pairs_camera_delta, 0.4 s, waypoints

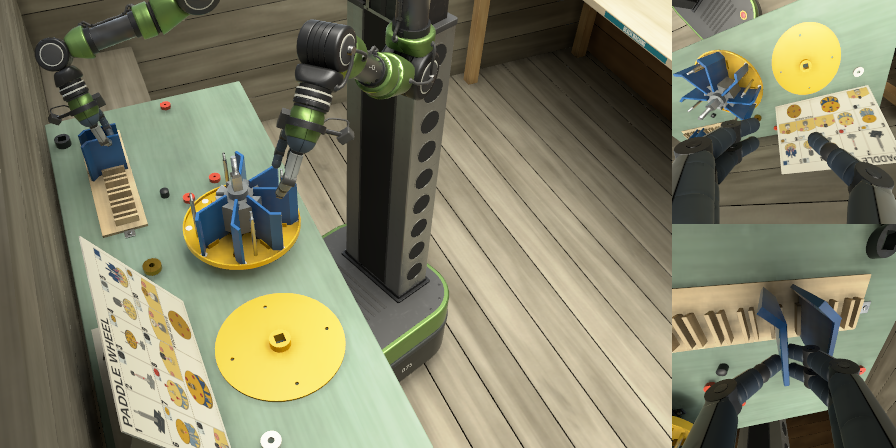R -551 -205 1772, 18 52 84, -40 -74 54, 1, tips 0 -9 144, 12 9 146, -12 9 146. L -91 -82 1258, -34 66 67, 0 71 -70, 52, tips 0 35 145, 12 -34 146, -12 -34 147. Base. Camera 1230, -1 -70 -71

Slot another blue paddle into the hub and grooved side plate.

R: position x=+4 y=-11 z=-17 rotation rx=+0.0 ry=+0.2 rz=+0.2 grip=-1 thumb thumb_x=+0 thumb_y=+21 thumb_z=-12 index index_x=+0 index_y=-17 index_z=-9 middle middle_x=+0 middle_y=-16 middle_z=-8 | L: position x=+0 y=+0 z=+0 rotation rx=+0.0 ry=-0.1 rz=+0.1 grip=+1 thumb thumb_x=+0 thumb_y=+0 thumb_z=+0 index index_x=+0 index_y=+0 index_z=+0 middle middle_x=+0 middle_y=+0 middle_z=+0 | base forward=+0 left=+0 turn_left=+0.0
